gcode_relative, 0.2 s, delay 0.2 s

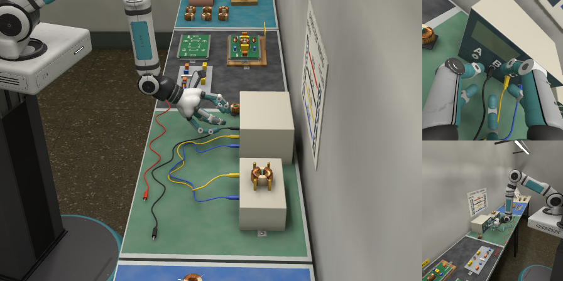R 612 202 80, 81 27 -52, 14 -95 -26, 57, tips 0 -36 146, 34 -11 146, 22 29 146, -22 30 146, -34 -11 146. Base. Camera 1148 -1272 1037, -30 78 -55, 94 35 -1

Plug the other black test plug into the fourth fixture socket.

G91 G1 X-2.2 Y-52.0 Z1.3 A-0.4 B1.9 C-8.5 S56.9
